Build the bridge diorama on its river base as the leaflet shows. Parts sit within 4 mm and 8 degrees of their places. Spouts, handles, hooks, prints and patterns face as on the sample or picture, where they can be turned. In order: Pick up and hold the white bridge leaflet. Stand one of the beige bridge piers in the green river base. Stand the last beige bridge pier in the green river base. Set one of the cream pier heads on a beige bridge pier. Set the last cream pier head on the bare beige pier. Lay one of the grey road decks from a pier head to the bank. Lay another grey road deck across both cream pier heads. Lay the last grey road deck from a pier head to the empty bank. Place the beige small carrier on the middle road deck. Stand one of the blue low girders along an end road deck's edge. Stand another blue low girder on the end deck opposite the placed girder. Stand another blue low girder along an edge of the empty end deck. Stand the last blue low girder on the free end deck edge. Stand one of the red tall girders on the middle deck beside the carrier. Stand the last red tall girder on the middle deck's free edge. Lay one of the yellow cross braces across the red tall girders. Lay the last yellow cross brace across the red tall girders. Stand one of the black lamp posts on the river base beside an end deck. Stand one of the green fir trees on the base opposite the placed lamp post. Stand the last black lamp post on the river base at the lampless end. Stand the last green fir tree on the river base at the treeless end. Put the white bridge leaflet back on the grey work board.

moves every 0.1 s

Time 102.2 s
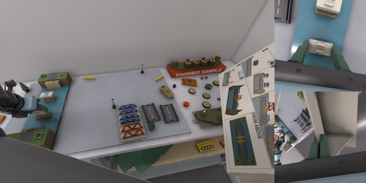C546 R614543307453587517581550470003e636530229 L383624337493590542599500517055e354545252 E515546

L498513501
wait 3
L498514501
L498515501
L498516501
hold
hold
L498517501
L498518501
hold
hold
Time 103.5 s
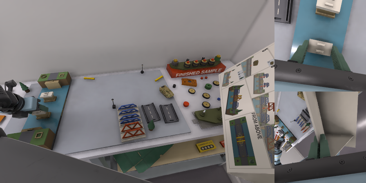C546 R614543307453586517581550470003e636530230 L383624337492590543599500517055e353545252 E515546

L499512501
L499506500
L499503500
L499501500499500500511
L499500500
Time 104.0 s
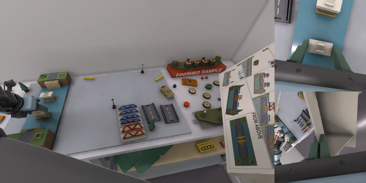C546 R614543307453587517581550470003e637530229 L383624336493591541599500517065e354544251 E515546

hold
hold
L500499500
L500493500
L501486500
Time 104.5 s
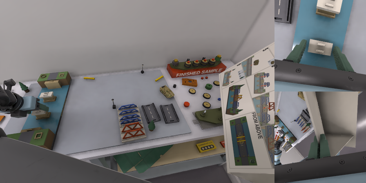C546 R614543307453587517581550470003e637530229 L383622336493591541599500517066e354544250 E515546

L503483500
L509484500499500499516
L524489500497499499500
L539494501496499500500
L549499502495499500500
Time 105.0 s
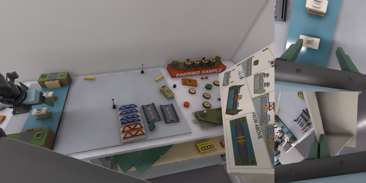C546 R614543307453587517581550470003e637530229 L394615337493592538598500518082e355545255 E515546

L553501502495499499500
L554502502495499499500
L554502501494499499500
L554502502494499499500e524511549
L555502502495499499500
